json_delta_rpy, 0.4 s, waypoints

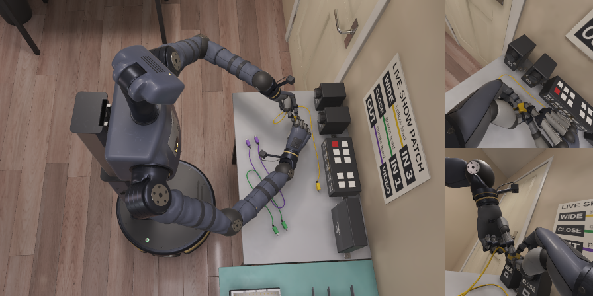R 574 187 934, 21 88 -43, 29 37 88, 0, tips 16 35 124, 16 57 126, 6 45 63, -10 43 56, -22 42 51. L 564 204 933, 41 -70 -59, -52 -71 48, 8, tips 15 -31 125, 15 -64 126, 6 -44 74, -10 -40 66, -22 -39 59. Base. Camera 254 -507 2322, 2 38 -93, 100 2 3

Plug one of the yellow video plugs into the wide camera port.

{"right": {"position": {"x": 0.0, "y": 0.4, "z": 0.0}, "thumb": {"thumb_x": 4.5, "thumb_y": 17.5, "thumb_z": -6.0}, "index": {"index_x": 2.5, "index_y": -16.6, "index_z": -6.3}, "middle": {"middle_x": 0.0, "middle_y": 0.0, "middle_z": -0.1}, "ring": {"ring_x": -0.4, "ring_y": -0.5, "ring_z": -0.4}, "little": {"little_x": 0.4, "little_y": 0.0, "little_z": 0.0}}, "left": {"position": {"x": 0.1, "y": -0.4, "z": -0.2}, "grip": 0.00, "thumb": {"thumb_x": 2.5, "thumb_y": -23.1, "thumb_z": -8.7}, "index": {"index_x": 4.6, "index_y": 25.6, "index_z": -9.8}, "middle": {"middle_x": 0.0, "middle_y": -0.1, "middle_z": -2.4}, "ring": {"ring_x": 0.0, "ring_y": 0.0, "ring_z": -2.5}, "little": {"little_x": 1.0, "little_y": -1.0, "little_z": -2.0}}}
